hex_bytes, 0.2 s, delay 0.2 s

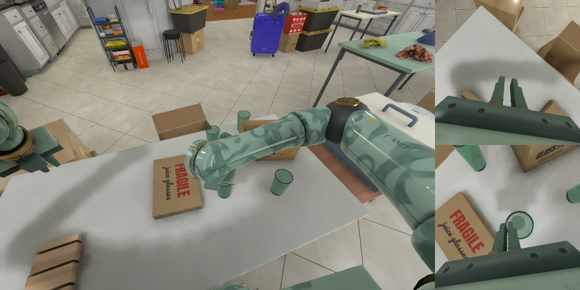R -2 451 278, 8 92 39, 98 0 -18, 5. L -443 360 260, -30 91 27, 68 0 74, 14. Base. Head -12 47. Camera 1342, 0 74 68, 100 0 0

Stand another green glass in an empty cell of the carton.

81E7FD7BA800800800FFF800800800800800800DFC800800800800800
